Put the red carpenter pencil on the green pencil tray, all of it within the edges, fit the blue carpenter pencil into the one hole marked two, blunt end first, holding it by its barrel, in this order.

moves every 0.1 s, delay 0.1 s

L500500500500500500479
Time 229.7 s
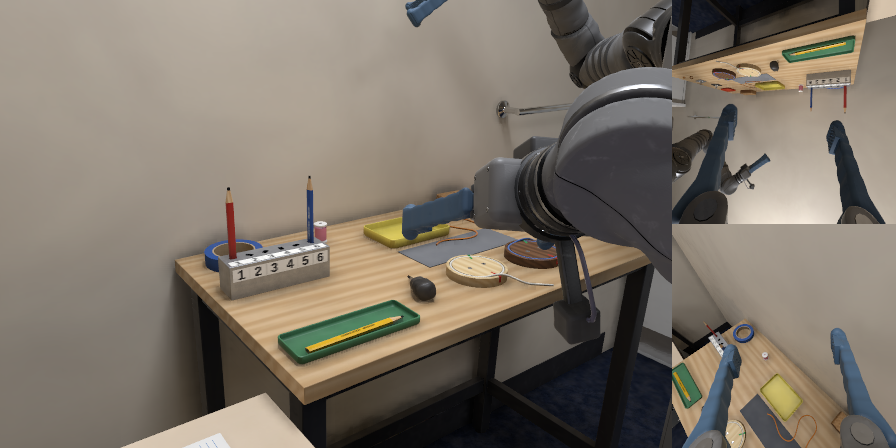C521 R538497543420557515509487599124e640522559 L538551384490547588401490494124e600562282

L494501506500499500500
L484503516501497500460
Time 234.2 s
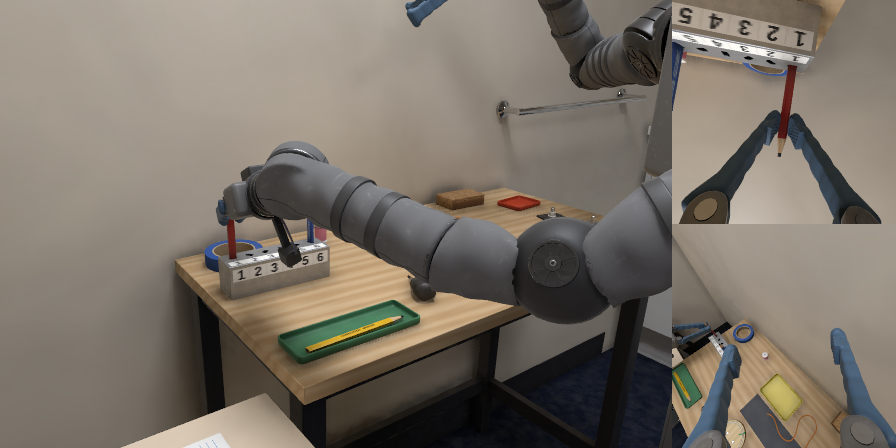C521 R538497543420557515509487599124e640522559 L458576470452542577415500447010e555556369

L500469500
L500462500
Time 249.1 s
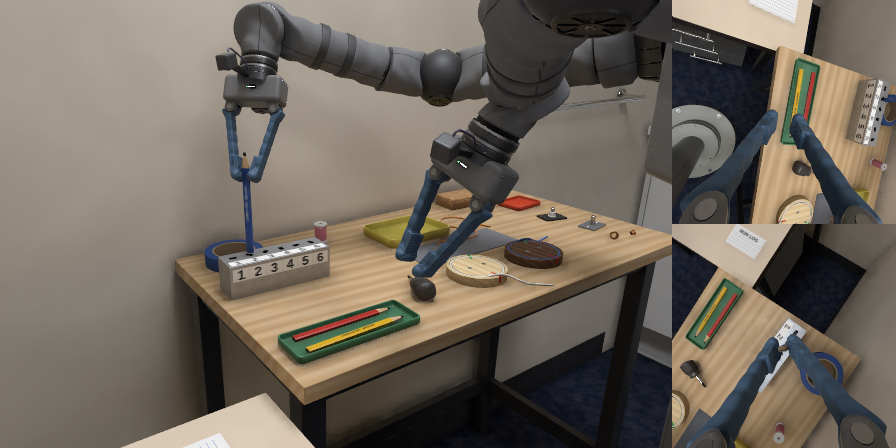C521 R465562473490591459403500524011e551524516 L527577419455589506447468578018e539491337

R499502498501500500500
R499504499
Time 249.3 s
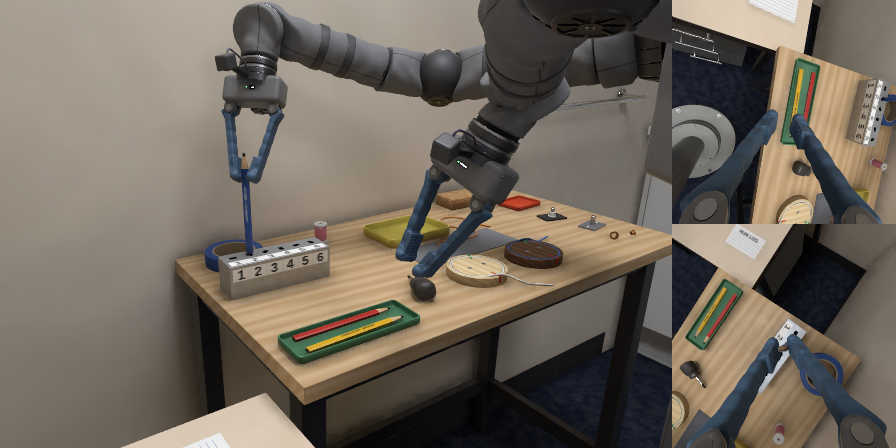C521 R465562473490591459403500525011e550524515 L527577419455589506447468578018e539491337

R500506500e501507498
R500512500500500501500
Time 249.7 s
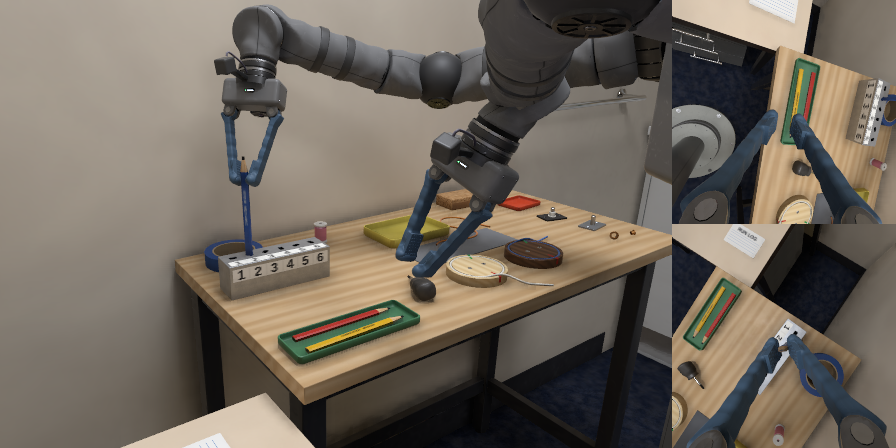C521 R464564473490591460403500525011e550526515 L527577419455589506447468578018e539491337

R501526501
R501526501
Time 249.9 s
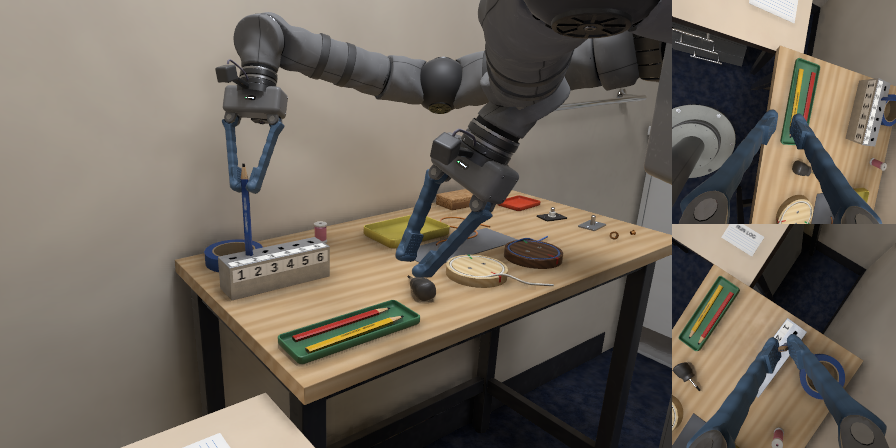C521 R464569473489591459403500524011e551530515 L527577419455589506447468578018e539491337

R500522501
R500516500
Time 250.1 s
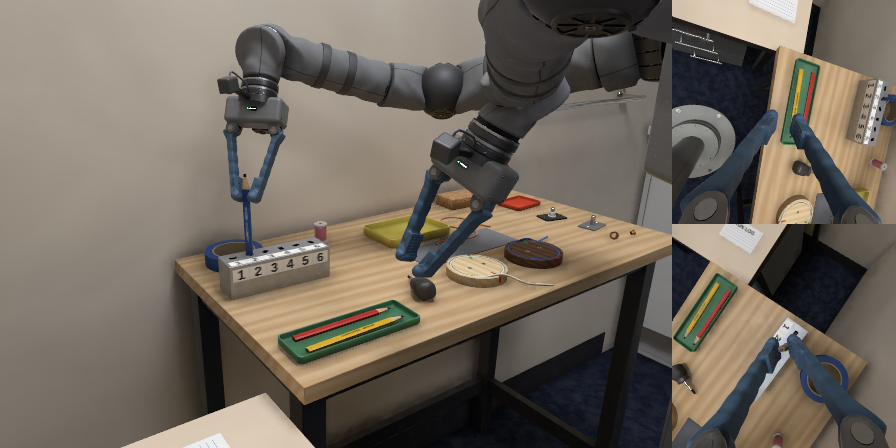C521 R465573473489591459403499524011e552532515 L527577419455589506447468578018e539491337

R500509499
R500504500
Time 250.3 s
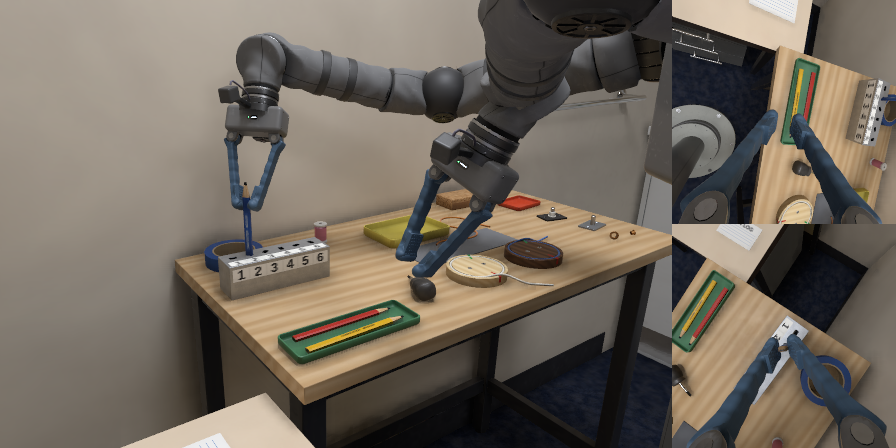C521 R465575473489591459403499524011e552533515 L527577419455589506447468578018e539491337

R500502500
hold
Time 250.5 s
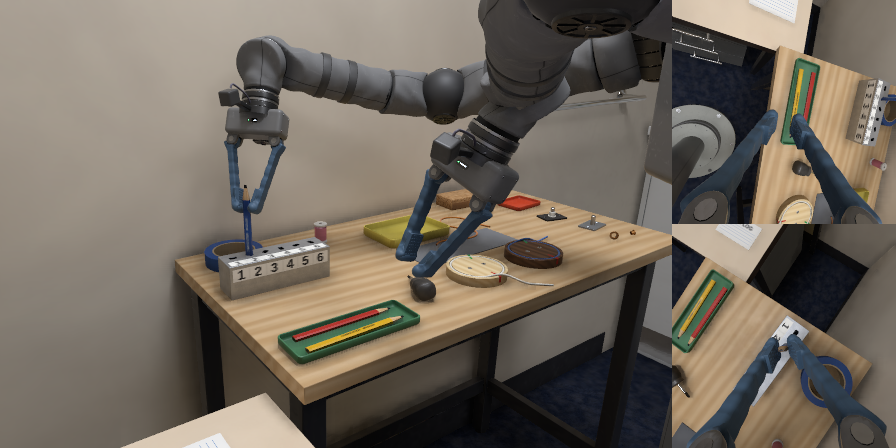C521 R465576473489590459403499525011e552533515 L527577419455589506447468578018e539491337

hold
R500502500500500500522
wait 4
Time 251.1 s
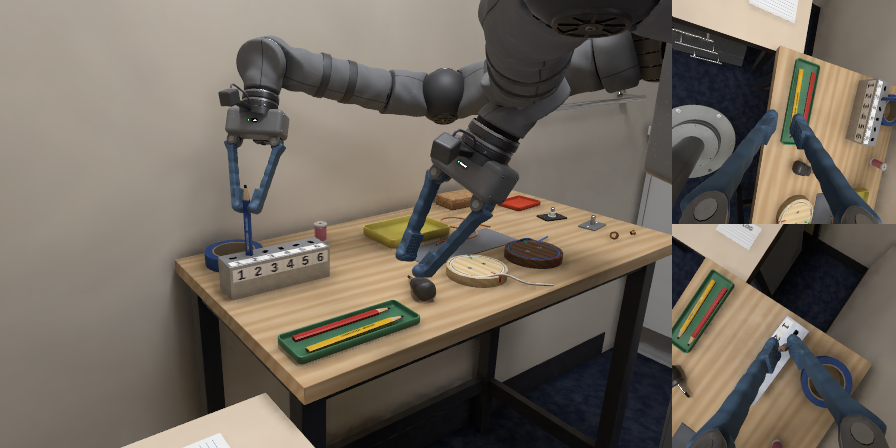C521 R465576473489590459403499525013e552533515 L527577419455589506447468578018e539491337

hold
R501494503
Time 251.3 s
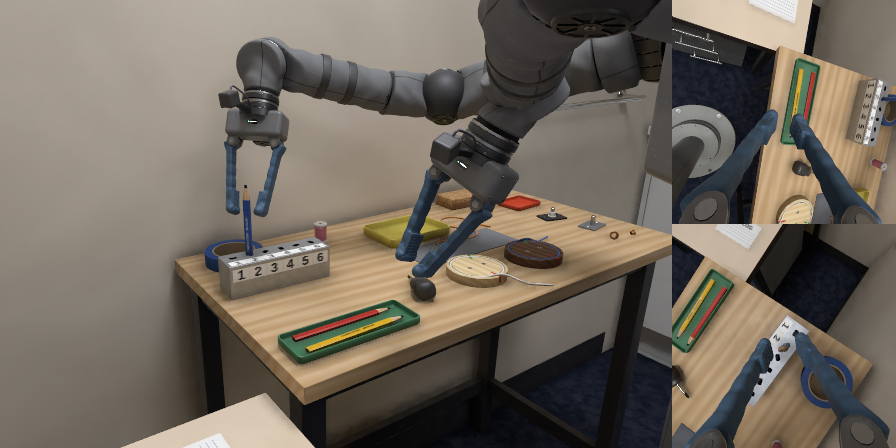C521 R465576473489590459403499525033e552533515 L527577419455589506447468578018e539491337

R502484508
R506470514
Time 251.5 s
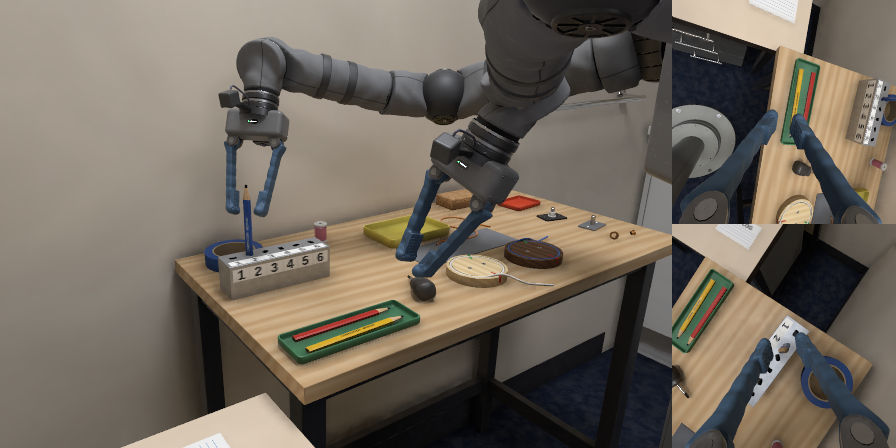C521 R465576473489590459403499525033e552533515 L527577419455589506447468578018e539491337

R510457519
R516450522
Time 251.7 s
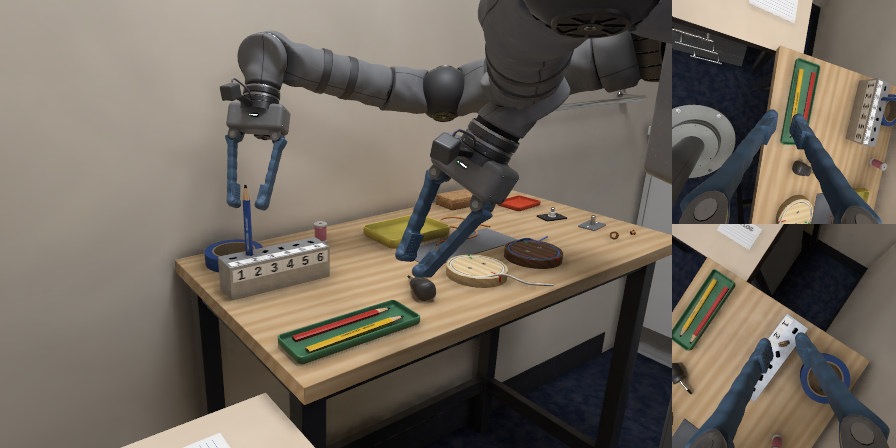C521 R465572475489590459403499525033e553531516 L527577419455589506447468578018e539491337

R522448524e512479525
R528453522
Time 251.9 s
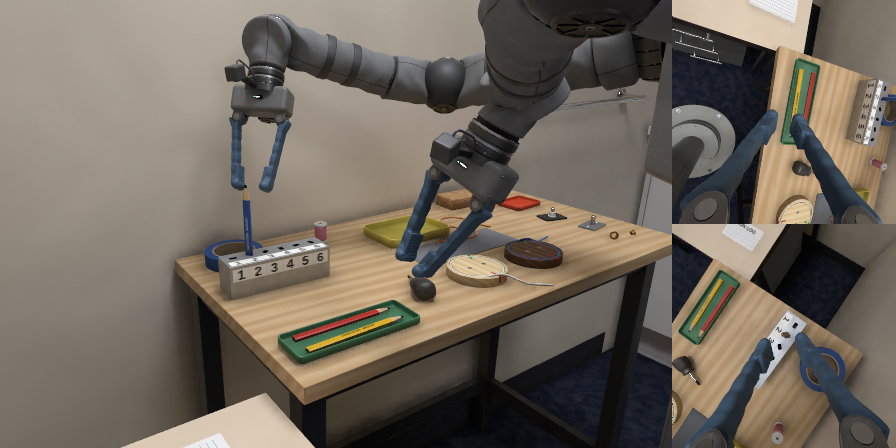C521 R468562479488591459403499525033e555525522 L527577419455589506447468578018e539492337

R533463517
R530476511
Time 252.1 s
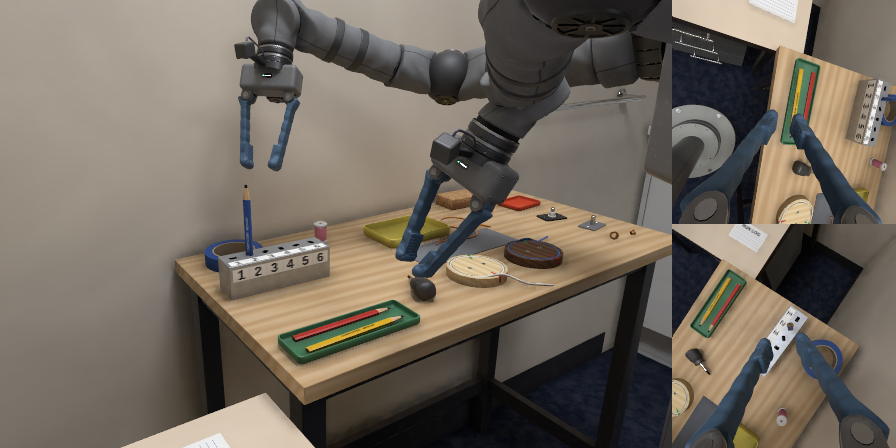C521 R473555483488590459403499525033e558523527 L527577419455589506447468578018e539492337

R520488506
hold
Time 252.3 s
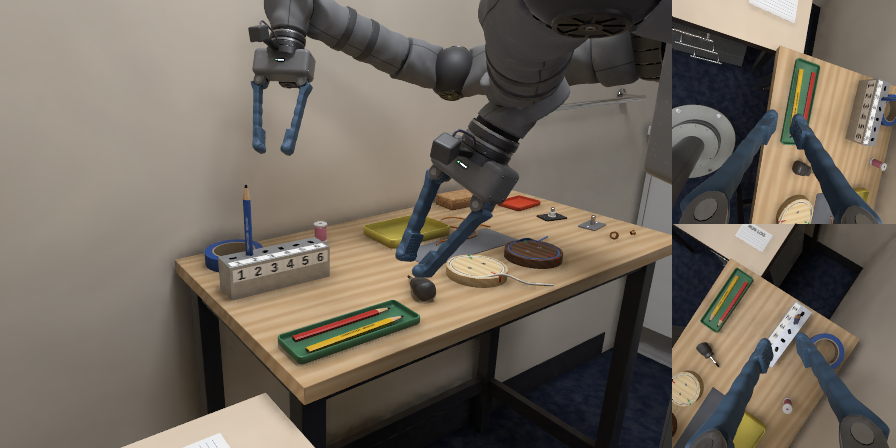C521 R478551484488591459403498525033e561523530 L527577419455589506447468578018e539492337

hold
hold
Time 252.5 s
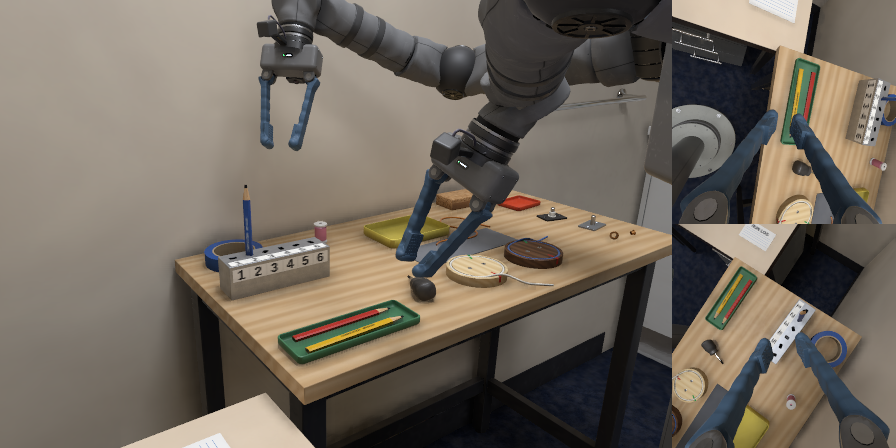C521 R479550485488590459403499525033e561523530 L527577419455589506447468578018e539492337

hold
hold
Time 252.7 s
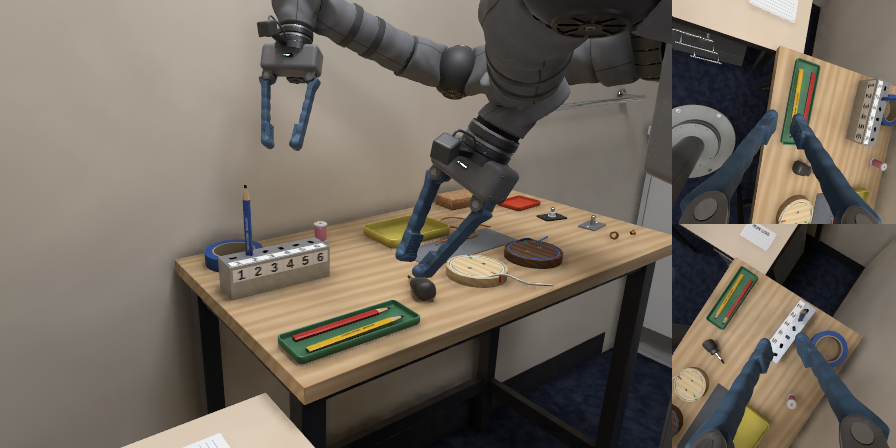C521 R479550485489590459403499525033e561523530 L527577419455589506447468578018e539491337

hold
hold
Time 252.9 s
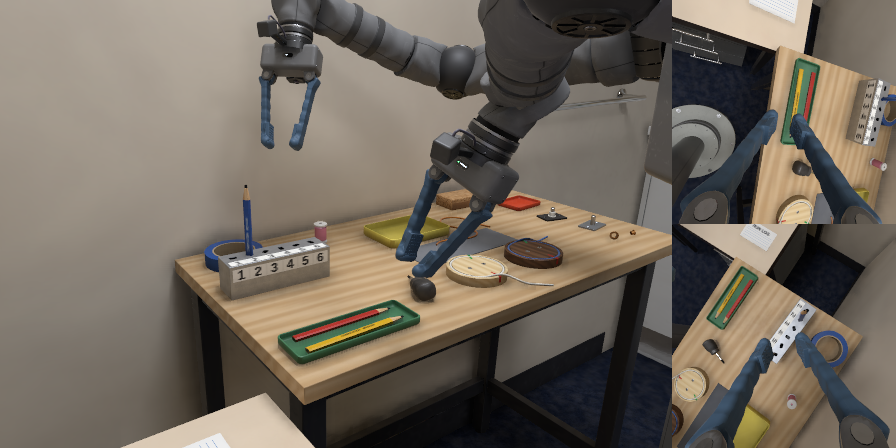C521 R479550485489590459403499525033e561523530 L527577419455589506447468578018e539491337

hold
hold
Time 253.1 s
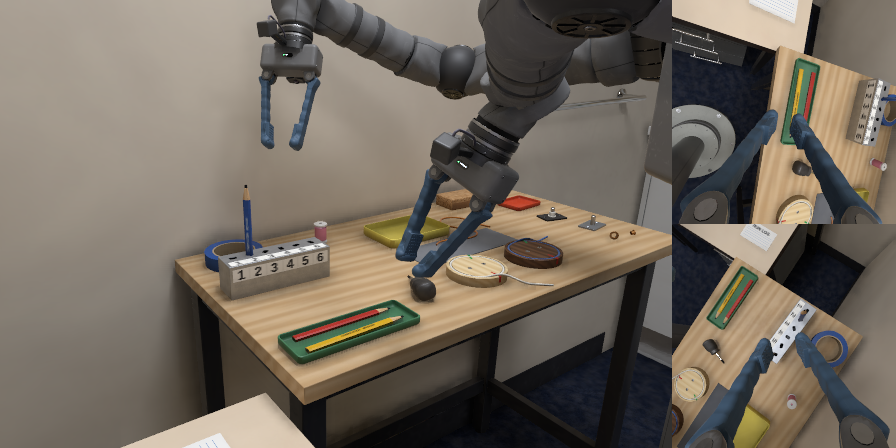C521 R479550485489590459403499525033e561523530 L527577419455589506447468578018e539491337

hold
hold
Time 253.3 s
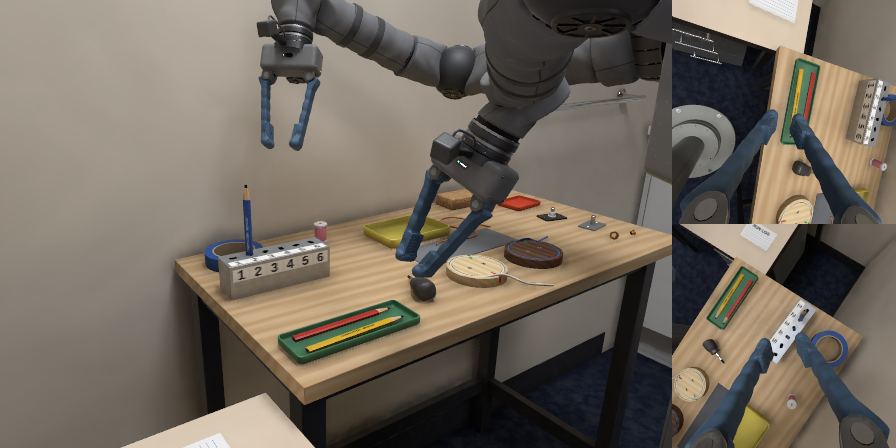C521 R479550485489590459403499525033e561523530 L527577419455589506447468578018e539491337

hold
hold
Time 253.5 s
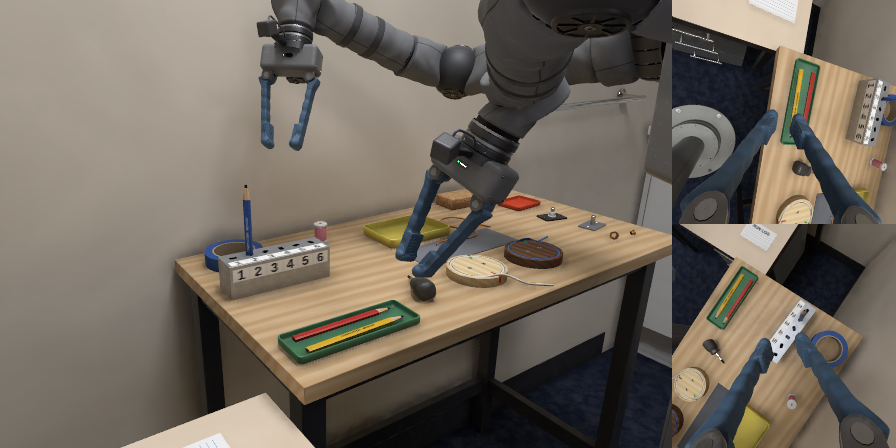C521 R479550485489590459403499525033e561523530 L527577419455589506447468578018e539491337

done
